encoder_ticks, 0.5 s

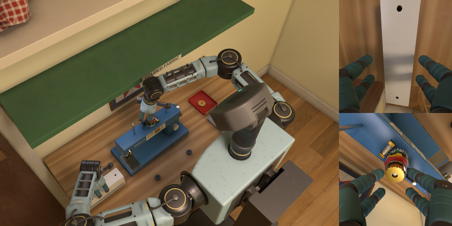R joints 97 14 -100 86 86 -75 -59, 516 14 248, 22 6 -97, -66 74 -10, 35, tips 18 -25 131, 19 26 131, -19 25 131, -19 -26 131. L joints 90 72 -119 108 -106 56 -139, 447 348 104, 16 0 -99, -99 0 -16, 72, tips 19 44 131, 19 -44 131, -19 -44 131, -19 44 131. Torso joints 769. Base. Camera -141 444 1349, 44 -38 -81, -65 -76 0
3148,2207,906,3030,3024,1197,1377,35,18,-25,131,19,26,131,-19,25,131,-19,-26,131,3075,2870,699,3272,841,2680,468,72,19,44,131,19,-44,131,-19,-44,131,-19,44,131,769,0,0,2048

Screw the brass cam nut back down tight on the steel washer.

3139,2209,917,3028,3083,1181,510,35,18,-25,131,19,27,131,-19,25,131,-19,-26,131,3075,2870,699,3272,841,2680,468,72,18,44,131,19,-45,131,-19,-44,131,-19,44,131,770,0,0,2048
